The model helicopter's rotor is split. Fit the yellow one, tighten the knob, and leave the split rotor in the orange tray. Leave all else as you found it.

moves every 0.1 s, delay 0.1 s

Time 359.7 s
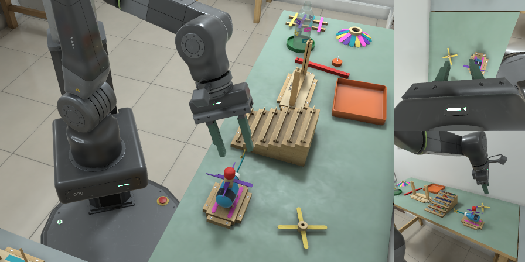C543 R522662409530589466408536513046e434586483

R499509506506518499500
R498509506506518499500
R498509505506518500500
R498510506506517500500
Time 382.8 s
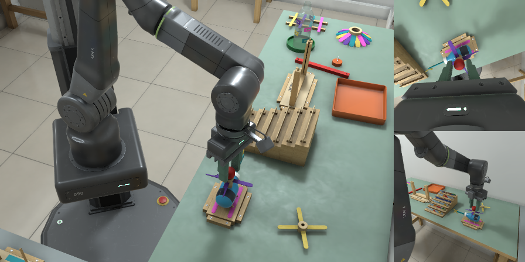C543 R521693422500600500429500429034e456590472

R499500501500556500500
R499500500500557500500
R499499500500557500500
R499499500500556500500
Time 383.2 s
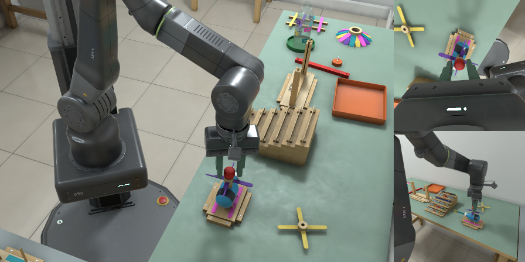C543 R520694422500600500400500503034e456590472

R499499500500556500500
R499500500500557500500
R499500500500557500500
R499500500500556500500
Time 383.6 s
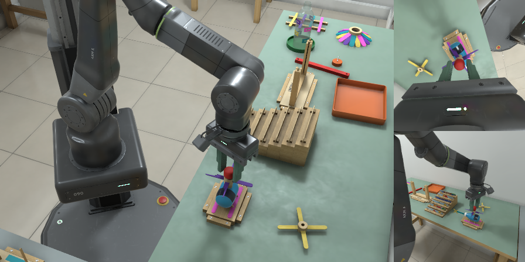C543 R520694422500600500436500577034e456590472

R499499500500556500500
R499499501500557500500
R499499501500557500500
R499500500500556500500
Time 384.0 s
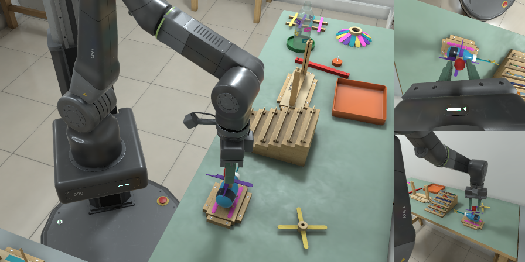C543 R520694422500600500503500600034e456590472

R499500500500556500500
R499499500500557500500
R499499500500557500500
R499499500500556500500
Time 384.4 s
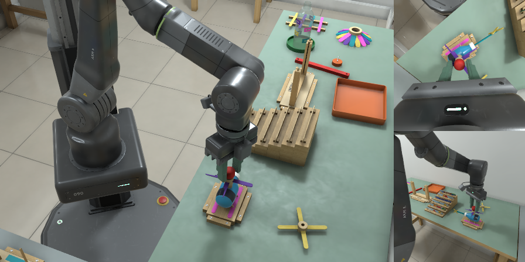C543 R520694422500600500576500565034e456590472

R499500500500556500500
R499500500500557500500
R499499500500557499500
R499499501500556499500
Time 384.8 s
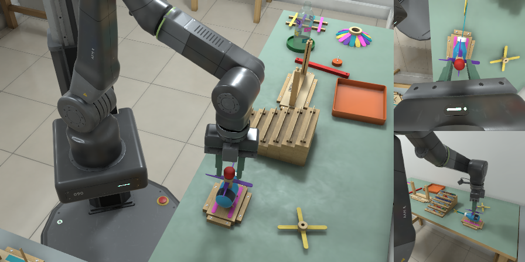C543 R520694422499600500599501487034e456590472

R499499501500556500500
R499500500500557500500
R499500500500557500500
R499499500500556500500
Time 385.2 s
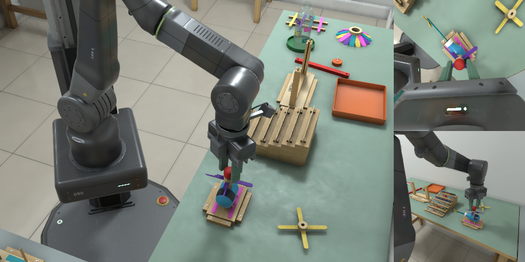C543 R520693423500600500556500417034e456590472

R499499500500554500500
R499499500500536500500
hold
R499500500500502500500
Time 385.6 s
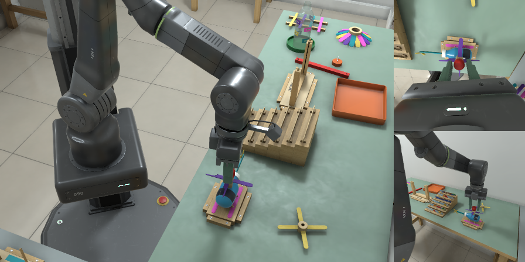C543 R520694422500600500477500403034e456590472

hold
R499499500500500500466
R499499501
hold
hold
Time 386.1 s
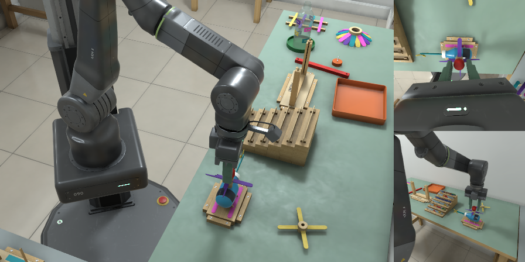C543 R520693422500600500475500403034e456590472

hold
hold
R499499500500497500500
R499499500500479500500
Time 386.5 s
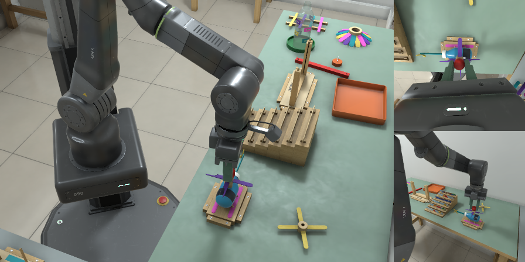C543 R520694423500600500476500403025e456590472

R499499500500457500500
R499499500500446500500
R499499500500444500500
R499499500500444500500
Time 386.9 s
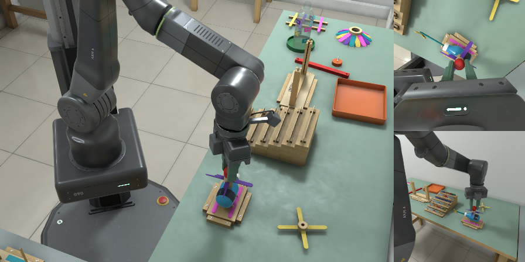C543 R520694422500600500537500407025e456590472

R499500500500444500500
R499500500500443500500
R499500500500443500500
R499500501500444500500
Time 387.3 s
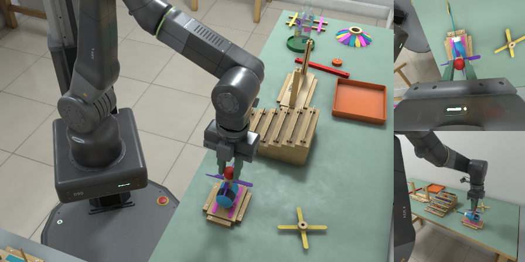C543 R521693422500600500594500465025e456590472

R499500501500444500500
R499500500500443500500
R498500500500443500500
R498500500500444500500
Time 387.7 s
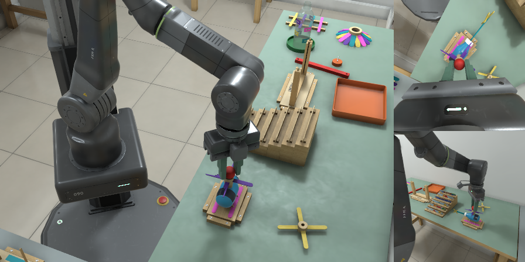C543 R521693422500600500589500546025e456590472

R498500500500444500500
R499500500500443501500
R499500500500443501500
R499500500500443500500
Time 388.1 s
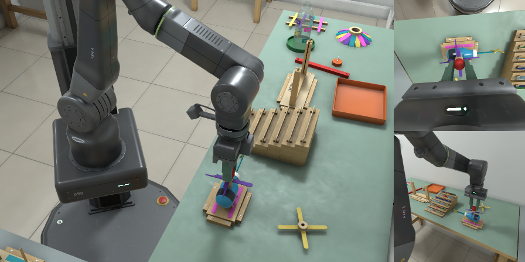C543 R521693422500600500525500597025e456590472

R498500500500444500500
R498500500500444500500
R499500500500443500500
R499500500500443500500
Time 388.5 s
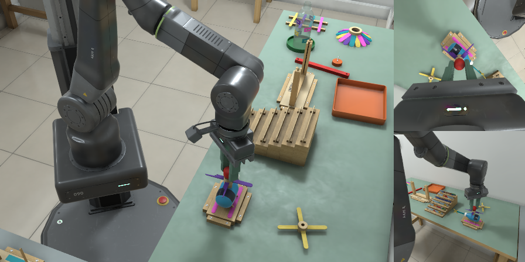C543 R521693423500600500454500589025e456590472

R499500500500444500500
R499500500500444500500
R499500500500443500500
R499500500500443500500
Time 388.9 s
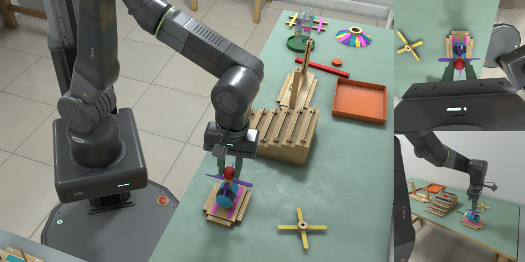C543 R520693423500600500401500515025e456590472

R499500500500444500500
R499500500500444500500
R499500500500446500500
R499500500500464500500
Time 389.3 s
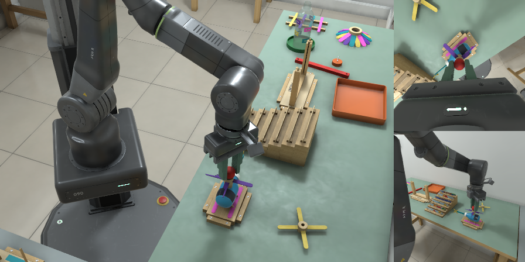C543 R520693423500600500416500445025e456590472

R499500500500486500500
hold
hold
R499500500500500500510
R499500500500500500509
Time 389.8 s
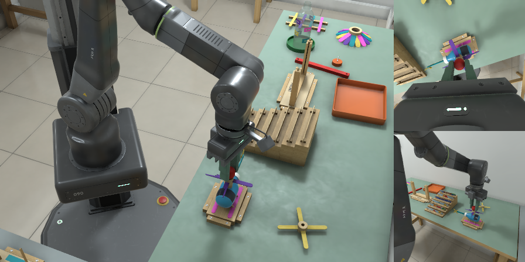C543 R520693423500600500438500422025e456590472

hold
hold
R499500500500511500500
R499499500500532500500
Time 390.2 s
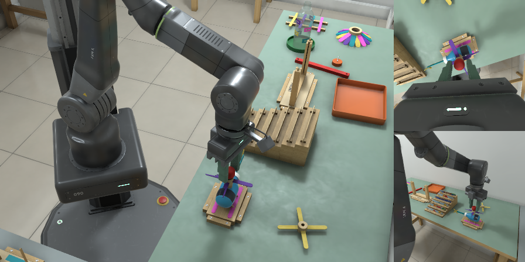C543 R520693423500600500438500422035e456590472

R499499500500549500500
R499499500500556500500
R500499500500557500500
R500499500500556500500
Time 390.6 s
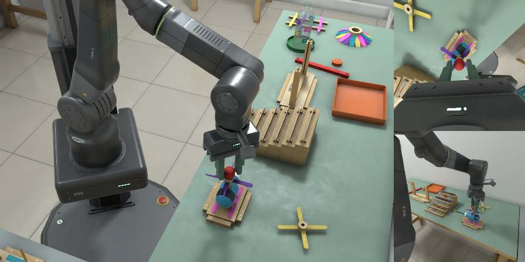C543 R520693422500600500404500473034e456590472

R499500500500556500500
R499500500500557500500
R499499500500557500500
R499499501500556500500
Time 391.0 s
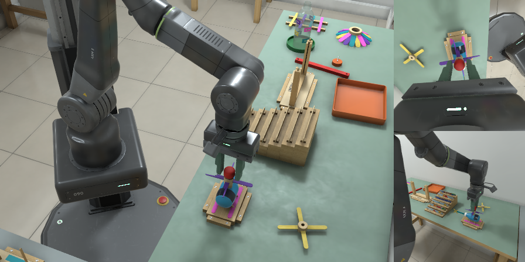C543 R520694422500600500415500553034e456590472

R499499501500556500500
R499499500500557500500
R499499500500557500500
R499500500500556500500
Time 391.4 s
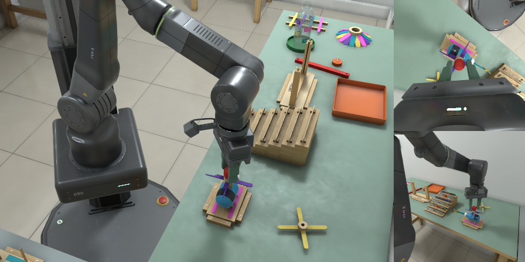C543 R520693422500600500483500599034e456590472

R499500500500556500500
R499499500500557500500
R499499500500557500500
R499499500500556500500
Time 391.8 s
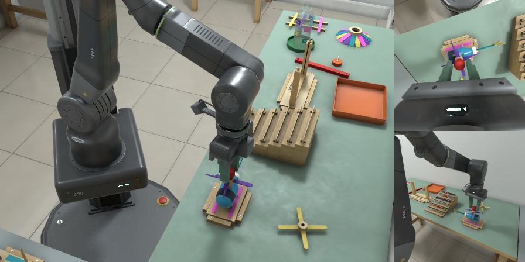C543 R520693422500600500562500579034e456590472

R499500500500556500500
R500500500500557500500
R500499500500557500500
R499499500500556499500
